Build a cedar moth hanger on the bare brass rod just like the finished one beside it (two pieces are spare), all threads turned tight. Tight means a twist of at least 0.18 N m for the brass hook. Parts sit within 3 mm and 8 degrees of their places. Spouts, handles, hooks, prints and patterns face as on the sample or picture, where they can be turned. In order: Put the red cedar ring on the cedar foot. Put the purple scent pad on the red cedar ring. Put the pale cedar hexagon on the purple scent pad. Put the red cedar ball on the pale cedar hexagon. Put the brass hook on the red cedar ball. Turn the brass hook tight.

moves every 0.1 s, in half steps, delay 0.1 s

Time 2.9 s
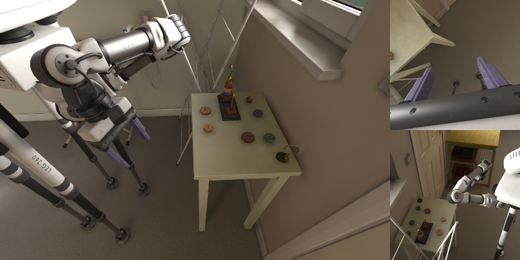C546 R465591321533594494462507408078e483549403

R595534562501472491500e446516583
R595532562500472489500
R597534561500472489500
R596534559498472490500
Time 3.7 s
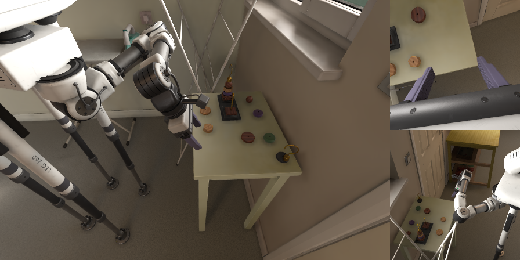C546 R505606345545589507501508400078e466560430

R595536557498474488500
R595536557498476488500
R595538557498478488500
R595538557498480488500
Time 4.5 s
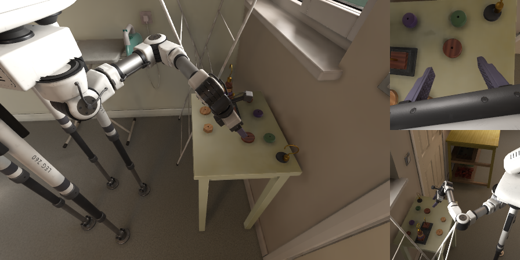C546 R544622369553582519531502405078e463572434

R548528524498496494500
R526518511
R511508500
hold
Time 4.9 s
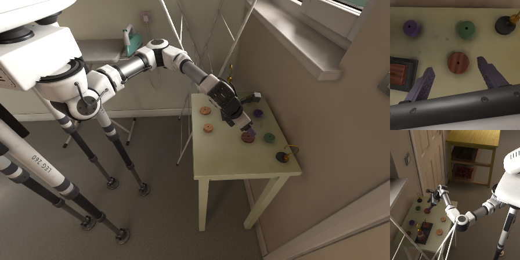C546 R552627374555581520534500406078e464576434

hold
hold
R506512500
R511526502
R517542504
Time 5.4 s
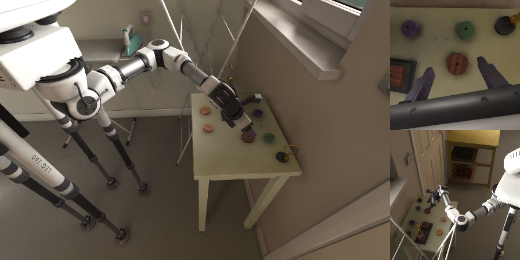C546 R553629374555581520534500406078e464577434

R517550506
R513554506
R510548505
R507536502
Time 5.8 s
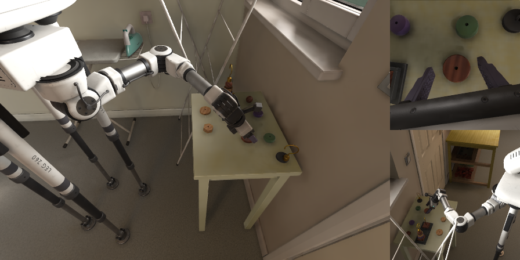C546 R556637375555581520534500406078e466582433

R504524500
hold
hold
R500500500
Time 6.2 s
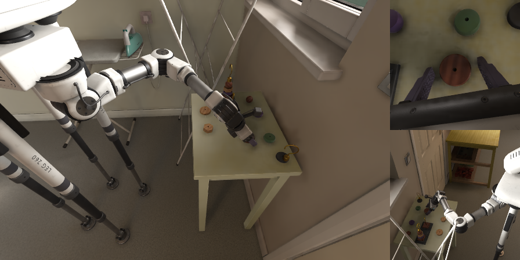C546 R557643375555581520534500406078e466585432

hold
R500500500500498500473
R500500500
hold
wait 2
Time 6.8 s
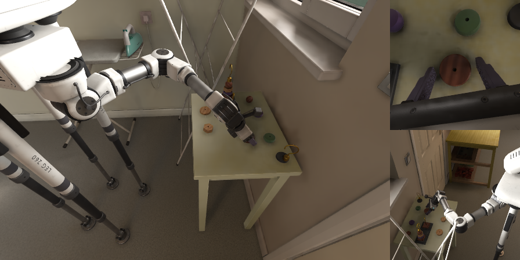C546 R557643375555581520535500406066e466585432

hold
R500498500
R500482504
R501460513500502500496
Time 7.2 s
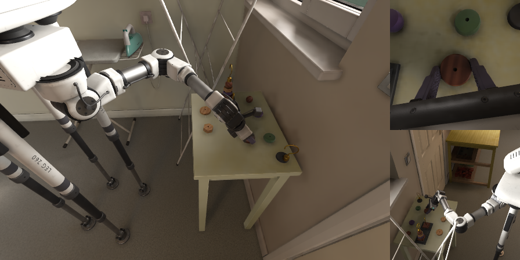C546 R557643375555581520535500406054e466585432

R500434534
R501420553
R500414566498498501500
R500416573
